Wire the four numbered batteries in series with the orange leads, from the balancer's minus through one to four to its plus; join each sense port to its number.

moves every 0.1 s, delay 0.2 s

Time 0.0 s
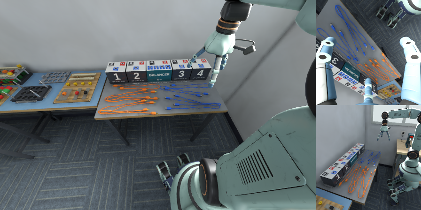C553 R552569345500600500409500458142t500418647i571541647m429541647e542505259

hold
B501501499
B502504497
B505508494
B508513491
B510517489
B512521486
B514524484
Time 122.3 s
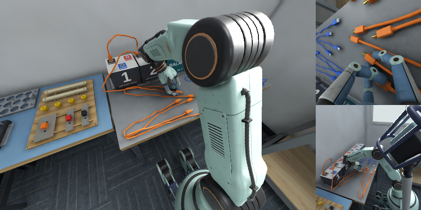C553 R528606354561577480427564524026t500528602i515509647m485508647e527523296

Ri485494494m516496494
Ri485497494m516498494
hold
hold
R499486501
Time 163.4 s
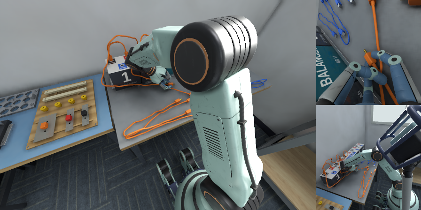C553 R517607369568571519432571481024t500528602i515506648m486506648e522524294

Rm517496494
Ri482497492m516498494
Rm515500494
Ri482496492m515500494
hold
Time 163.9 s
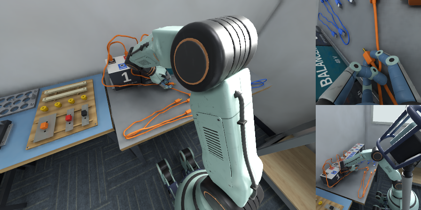C553 R517607369568571519432571481021t500528602i514504649m487502648e522524294

hold
R500487500
R500473500502500501500
R499467499509501504500
R498467499517502508500
R498466498521503511500
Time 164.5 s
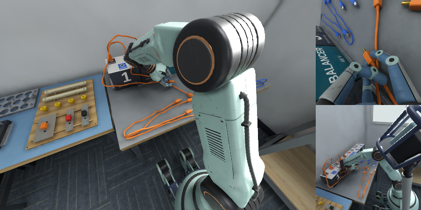C553 R517601369567571520432570482022t500528602i514504649m487502648e523522292

R497465498522504513500
R495466499521505514500
R493467499520506515500
R491467499519507516500
R488467500517508517500
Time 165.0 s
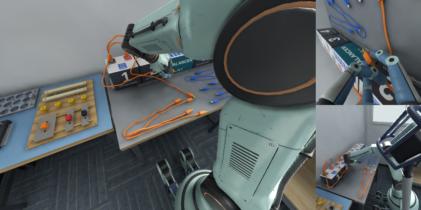C553 R515582369555572543418556510022t500529602i514504649m487502648e534512277

R484469502515508518500
R481471503514508519500
R477476505513509520500
R473482508511509522500
R471489511509509522500
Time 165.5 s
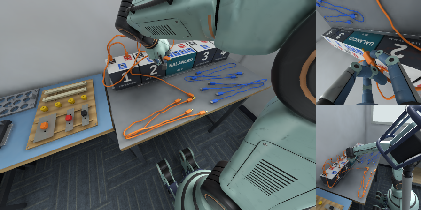C553 R507565370538572558409520536022t500528602i515504649m488503648e541508268

R471494514507510522500
R473500516505509522500
R474504518504509524500
R477505519502509524500
R479506521501508524500
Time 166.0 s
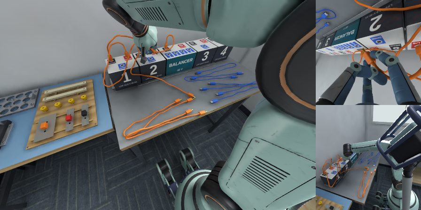C553 R493560375522574564417480551022t500529602i515504649m488503648e538509271

R481507522500507524500
R483508523499506524500
R484508525498505524500
R485507526498505521500
R486507526499503513500
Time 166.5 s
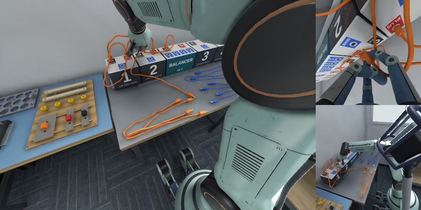C553 R479564388495577563446445563021t500529602i515503649m488503648e534512278

R489506523
R494503513
hold
R500500500501500501500
hold
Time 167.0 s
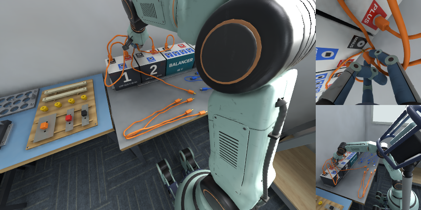C553 R472567399482577562461437567021t500529602i515501649m488504648e530517286

hold
hold
hold
R500503501496500504500
R500505501493500508500
